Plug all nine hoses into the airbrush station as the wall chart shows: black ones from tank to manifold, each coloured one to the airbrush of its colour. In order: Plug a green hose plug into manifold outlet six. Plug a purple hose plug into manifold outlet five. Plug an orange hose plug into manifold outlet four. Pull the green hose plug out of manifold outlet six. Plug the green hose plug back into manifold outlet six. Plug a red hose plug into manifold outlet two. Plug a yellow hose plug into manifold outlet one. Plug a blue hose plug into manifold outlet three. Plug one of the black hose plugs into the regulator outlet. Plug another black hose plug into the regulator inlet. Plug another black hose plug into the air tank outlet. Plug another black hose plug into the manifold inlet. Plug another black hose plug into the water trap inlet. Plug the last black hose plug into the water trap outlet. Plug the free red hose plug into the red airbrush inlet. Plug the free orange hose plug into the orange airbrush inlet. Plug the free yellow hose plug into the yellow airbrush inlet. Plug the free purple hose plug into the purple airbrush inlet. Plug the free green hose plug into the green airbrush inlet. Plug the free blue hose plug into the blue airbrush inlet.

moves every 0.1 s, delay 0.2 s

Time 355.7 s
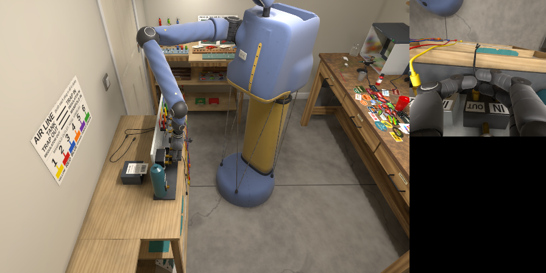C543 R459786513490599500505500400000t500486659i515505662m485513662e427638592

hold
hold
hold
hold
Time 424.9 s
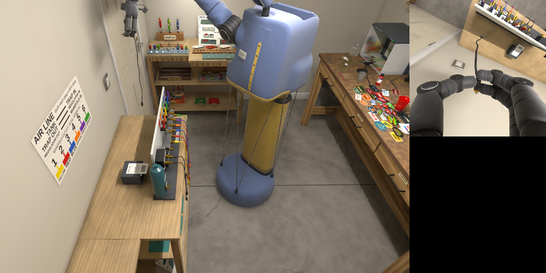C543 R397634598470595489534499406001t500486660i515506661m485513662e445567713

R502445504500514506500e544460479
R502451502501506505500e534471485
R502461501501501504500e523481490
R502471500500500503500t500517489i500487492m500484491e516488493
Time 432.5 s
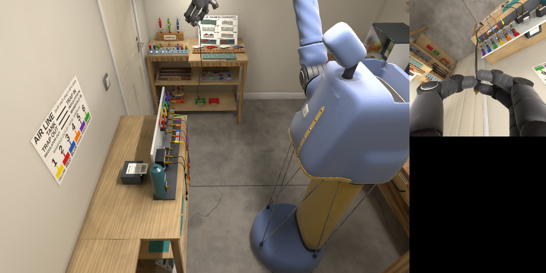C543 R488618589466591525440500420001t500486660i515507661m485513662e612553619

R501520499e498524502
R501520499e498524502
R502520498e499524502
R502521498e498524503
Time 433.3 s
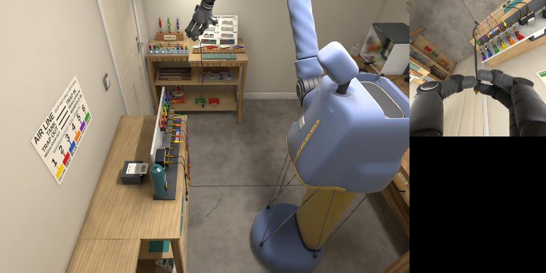C543 R488636589466591525439500420001t500486660i515507661m485513662e611571619

R502518498e499522502
R502516498e499522501
R502511499e499519499
R501504499
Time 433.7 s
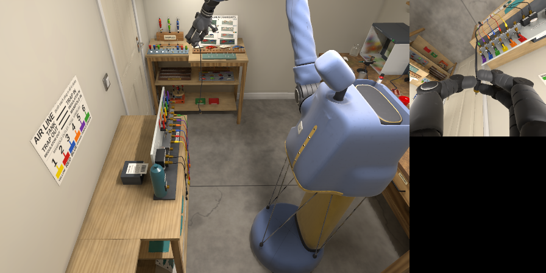C543 R488643589466591525440500420001t500486660i515507661m485513662e612580618

hold
hold
hold
hold
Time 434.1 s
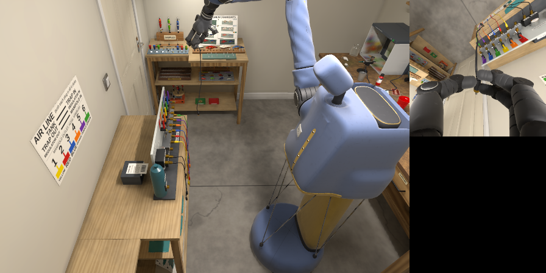C543 R488646589466591525439500420001t500486660i515507661m485513662e612584618

hold
hold
hold
hold
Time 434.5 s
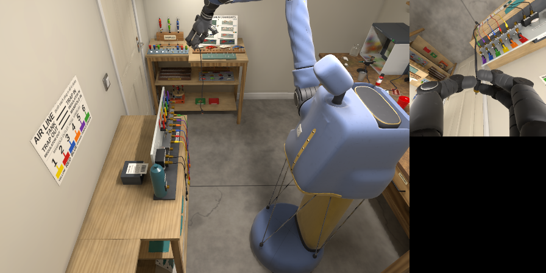C543 R488647589466591525439500420001t500486660i515507661m485513662e612584618

hold
hold
hold
hold
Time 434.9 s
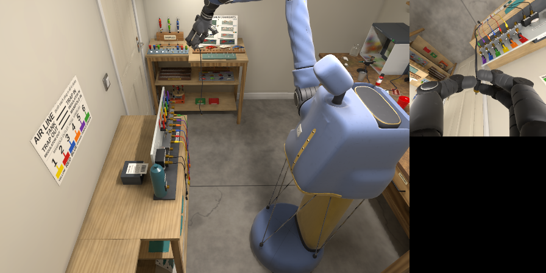C543 R488647589466591525440500420001t500486660i515507661m485513662e612584618

hold
hold
hold
hold
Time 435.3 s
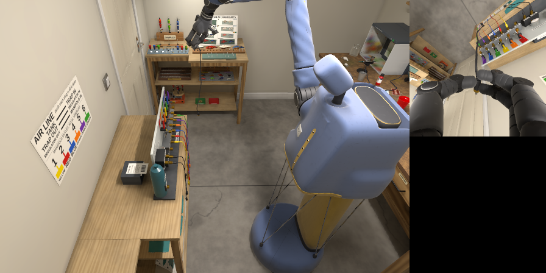C543 R488647589466591525439500420001t500486660i515507661m485513662e612584618

hold
hold
hold
hold
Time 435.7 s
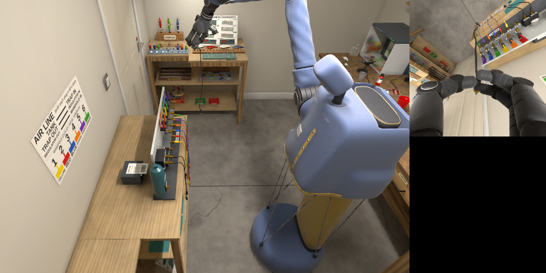C543 R488647589466591525439500420001t500486660i515507661m485513662e612584618

hold
hold
hold
hold
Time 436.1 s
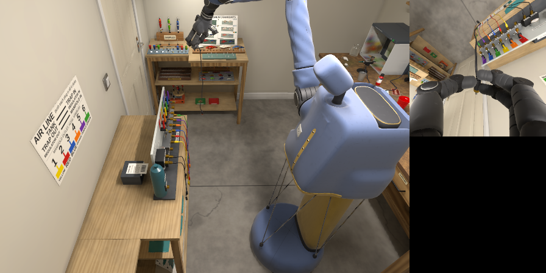C543 R488647589466591525439500420001t500486660i515507661m485513662e612584618

hold
hold
hold
hold
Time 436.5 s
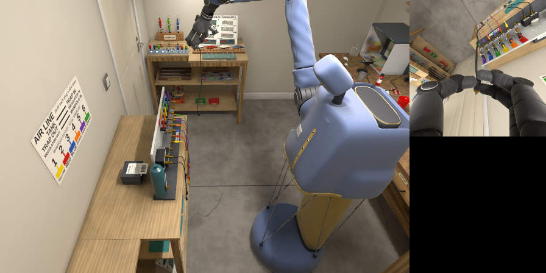C543 R488647589466591525439500420001t500486660i515507661m485513662e612584618

hold
hold
hold
hold
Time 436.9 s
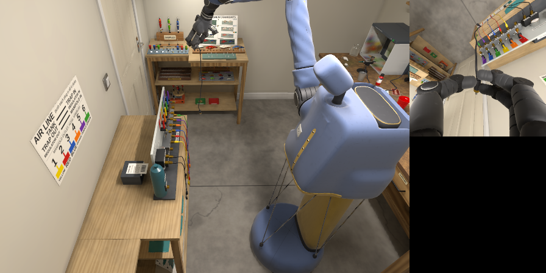C543 R488647589466591525439500420001t500486660i515507661m485513662e612584618

hold
hold
hold
hold
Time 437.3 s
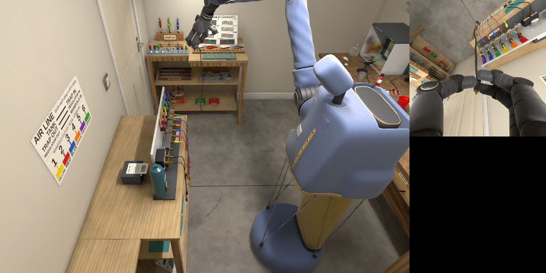C543 R488647589466591525439500420001t500486660i515507661m485513662e612584618

hold
hold
hold
hold
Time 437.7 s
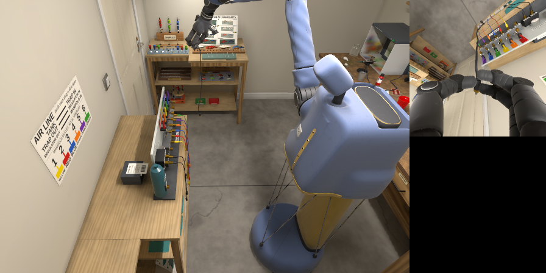C543 R488647589466591525439500420001t500486660i515507661m485513662e612584618

hold
hold
hold
hold
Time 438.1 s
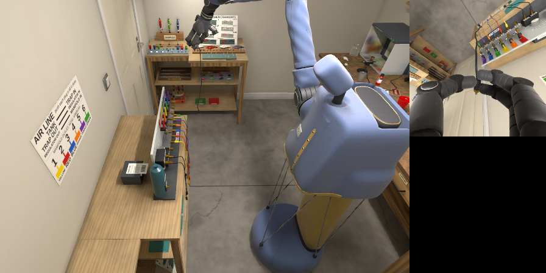C543 R488647589466591525439500420001t500486660i515507661m485513662e612584618

hold
hold
R501500492500499500500
R501502486500498500500
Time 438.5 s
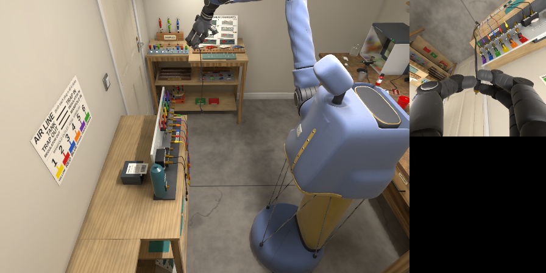C543 R488647589466591525439500420001t500486660i515507661m485513662e612584618

R501504478501497500500
R501506471500496500500
R500508465499495499500e491499494
R500509461499494499500i500487492m500485492e490499492
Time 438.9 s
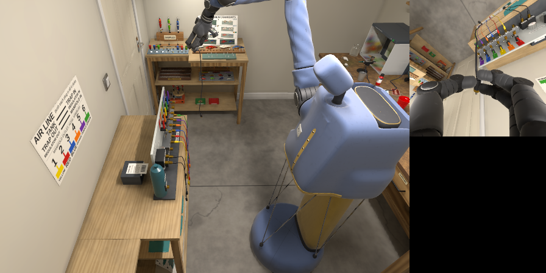C543 R488648583466591525442500418001t500486660i515507661m485513662e611584617

R500511456499493498500t500517489i500486491m500483491e486499491
R499513450498492498500t500519487i500485490m500482490e483500490
R498515443497491497500t500520486i500484489m500481489e480500487
R499516437498491497500e477500484
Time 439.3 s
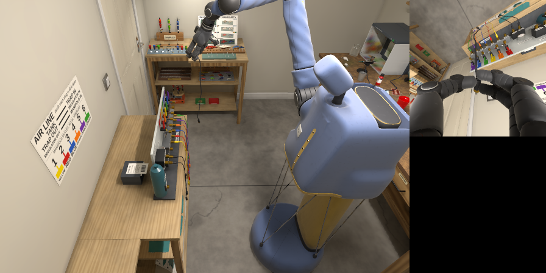C543 R488653566466592521450501414001t500486660i515507661m485513662e607583612

R499518430498489497500e472499480
R498520425497488496500e469500477
R498521422497488495500e466502472
R498523421497488495500e464504469
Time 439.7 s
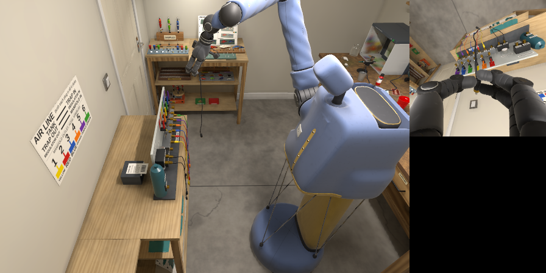C543 R488660543467593516460501408001t500486660i515506661m485513662e598581603

R498525422497488495500e463506469
R499529424497488494500e461508468
R499535430497488494500e459512470
R499541435497488494500e458516471
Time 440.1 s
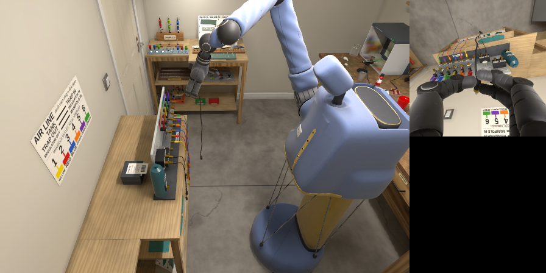C543 R488672506473596508478502402001t500486660i515506661m485513662e584581587

R499545443498489494500e458519473
R499549449498491494500e458522473
R499553456499493495500e459525475
R500558462499494496500e459527476
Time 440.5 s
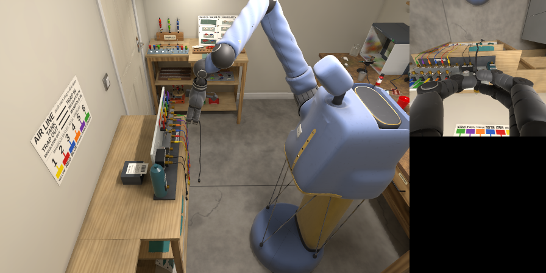C543 R488690480481598503494502400001t500486660i515506661m485513662e568586571

R500563467499494496500e459530478
R500568471500494497500e459533479
R499573478500495497500e459537480
R498576485500497498500e460540483
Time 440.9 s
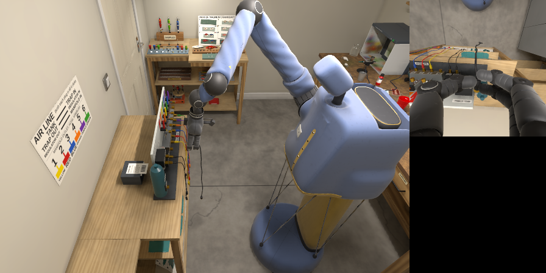C543 R488715465488599502503502400001t500486660i515506661m485513662e552596559

R495575492500498498500e461542485
R492572496501499498500e463543486
R487565498e468540487
R485558500e473537488
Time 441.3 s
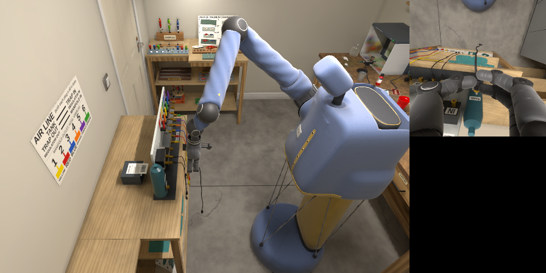C543 R486747460492600503507504400001t500486660i515506661m485513662e537611549

R485548500
R488542500501500501500
R490537500
R490534500e486525491
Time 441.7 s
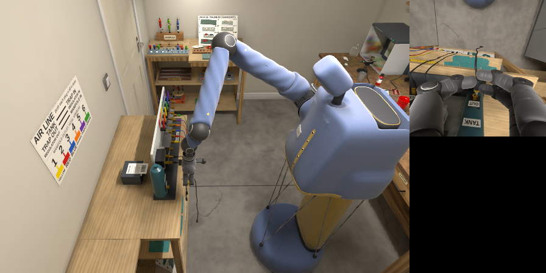C543 R480770459493600504507504400001t500486660i515506661m485513662e526627543

R489526500
R486519500e487525499
R486511499e486527506
R487506500t500517489i500487492m500484491e490520504
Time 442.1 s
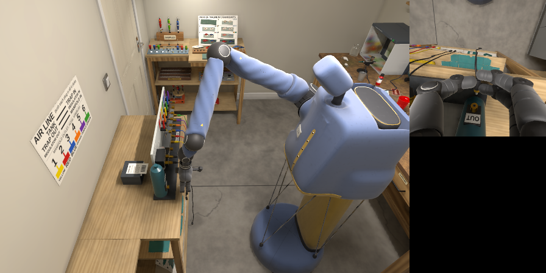C543 R475783459493600505507505400001t500486660i515506661m485513662e520636539

Rt500515490i500488492m500486492e496509500
R498499498
R501498498
hold
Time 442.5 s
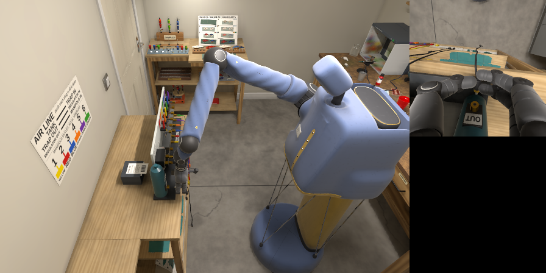C543 R470786459493600505507505400001t500486660i515507661m485513662e516643541

hold
hold
R500499500
R500500500
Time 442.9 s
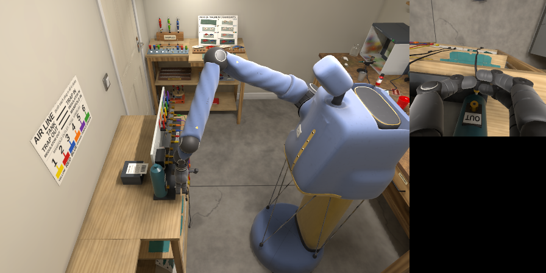C543 R470786459492600505507505400001t500486660i515507661m485513662e516643541

hold
hold
hold
hold
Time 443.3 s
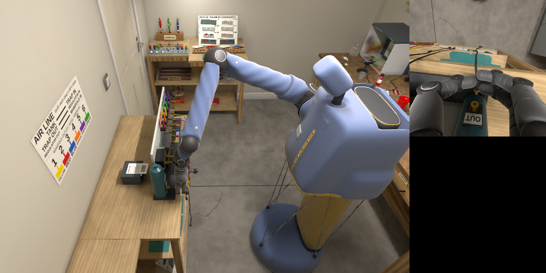C543 R470787460492600505507505400001t500486660i515507661m485513662e516644541

hold
hold
hold
hold
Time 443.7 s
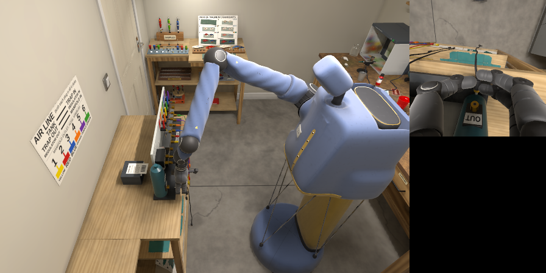C543 R470786459492600505507505400001t500486660i515507661m485513662e516644541

hold
R495497499500501497500
R489495499500503495500
R487496499
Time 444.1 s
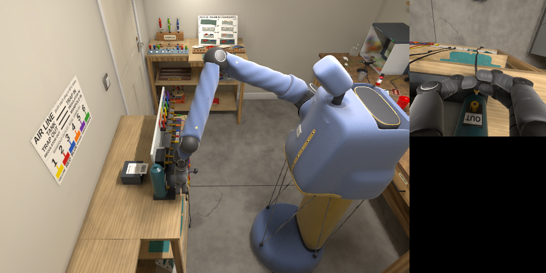C543 R470786459493600505507505400001t500486660i515507661m485513662e516644541

R489498499
R492498499
R494498499500500500500
R496498500498500500500
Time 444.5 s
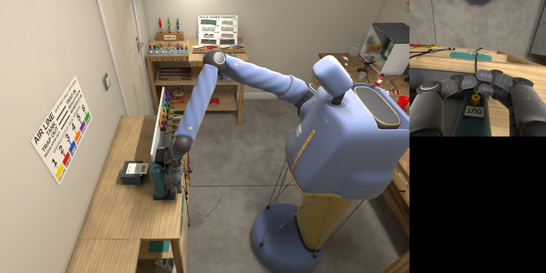C543 R465786459497600505505505400001t500486660i515507661m485513662e515646539

R497499500495500500500
R498499500493500500500
R499499500493500500500t500517489i500487491m500484491
R500499500495500500500t500518487i500485490m500483490
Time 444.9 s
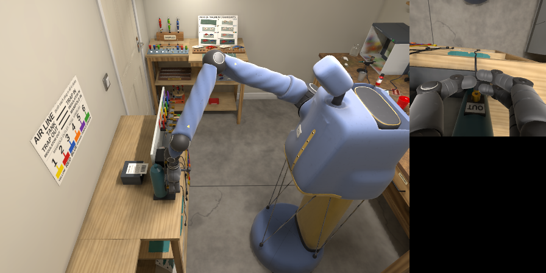C543 R463785459498600502505502400001t500486660i515507661m485513662e515647542

Rt500520486i500484489m500481489
hold
hold
hold
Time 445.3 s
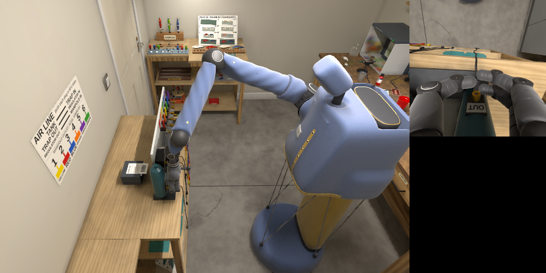C543 R463785459498600495505495400001t500486660i515507661m485513662e514649549

hold
hold
hold
hold
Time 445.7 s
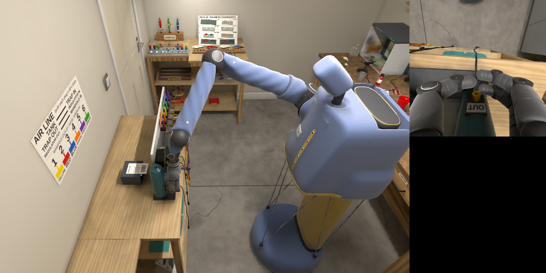C543 R463785459498600495505495400001t500486660i515507661m485513662e514649549

hold
R497498499
R495498499
R494499499503500501500
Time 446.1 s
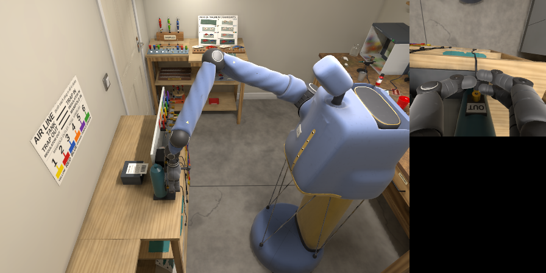C543 R463785459498600495505495400001t500486660i515507661m485513662e514649549

R493499498506500501500e501497474
R494498498508500501500
R495498498507500500500
R497498499501500500500
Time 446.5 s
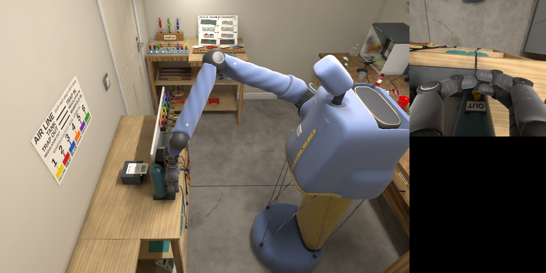C543 R461785459498600500505500400001t500486660i515507661m485513662e514648544

R498498500495500501500
hold
R497498500499500500500
R498498498
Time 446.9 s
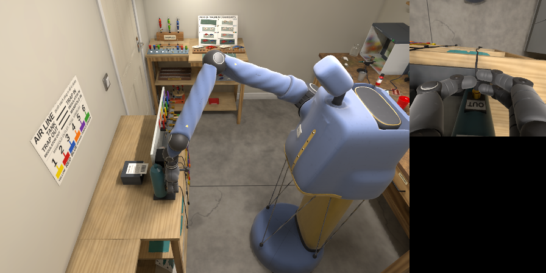C543 R461786459497600499505499400001t500486660i515507661m485513662e515647542

hold
hold
hold
hold
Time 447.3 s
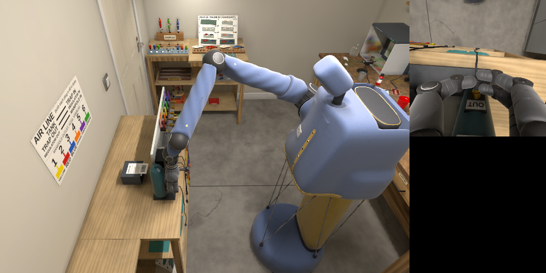C543 R461786459498600500505500400001t500486660i515507661m485513662e514648543

hold
hold
hold
hold
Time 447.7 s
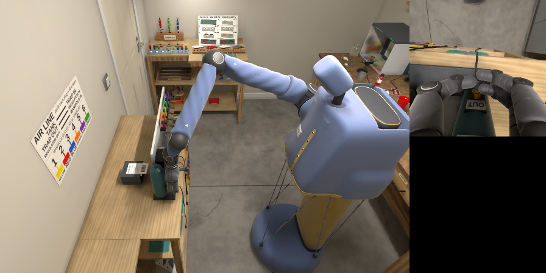C543 R461786459498600500505500400001t500486660i515507661m485513662e514648543

hold
hold
hold
hold
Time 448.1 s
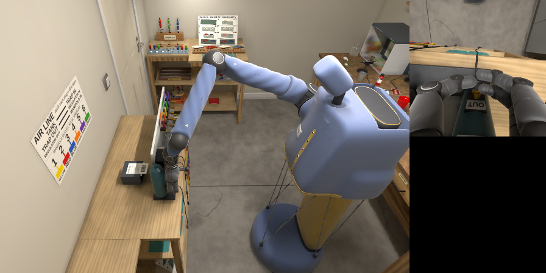C543 R461786459498600500505500400001t500486660i515507661m485513662e514648543

hold
hold
hold
hold
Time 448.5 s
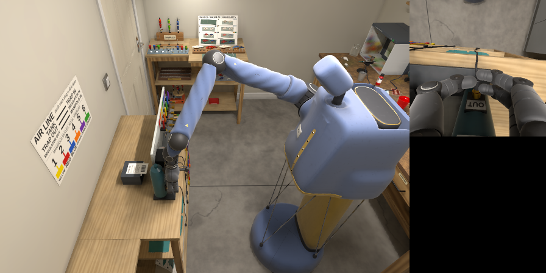C543 R461786459498600500505500400001t500486660i515507661m485513662e514648543

hold
hold
hold
hold
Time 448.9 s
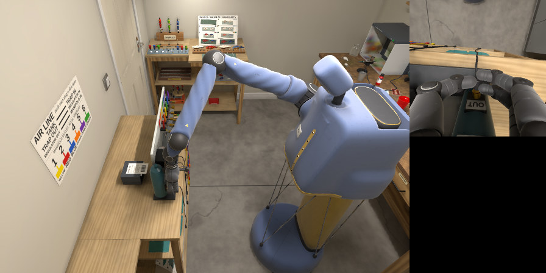C543 R461786459498600500505500400001t500486660i515507661m485513662e514648543

hold
hold
hold
hold
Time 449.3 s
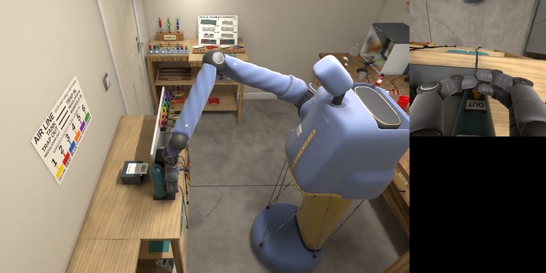C543 R461786459498600500505500400001t500486660i515507661m485513662e514648543

hold
hold
hold
hold
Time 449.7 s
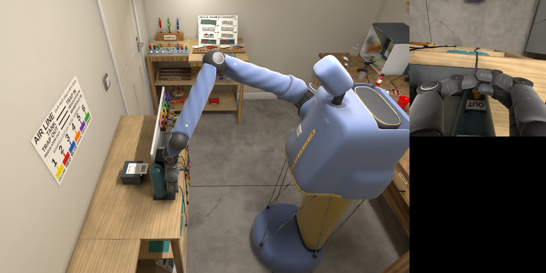C543 R461786459498600500505500400001t500486660i515507661m485513662e514648543

hold
hold
hold
hold
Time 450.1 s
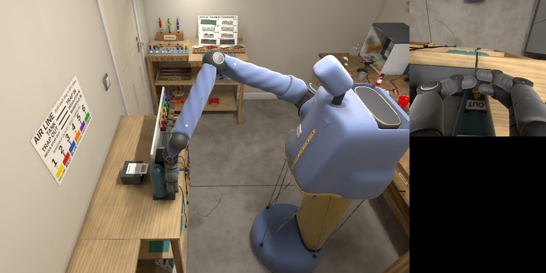C543 R461786459498600500505500400001t500486660i515507661m485513662e514648543

hold
hold
hold
hold
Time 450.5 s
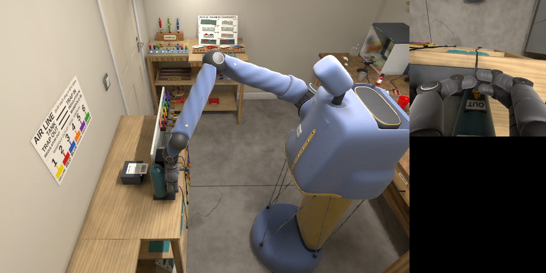C543 R461786459498600500505500400001t500486660i515507661m485513662e514648543

hold
hold
hold
hold
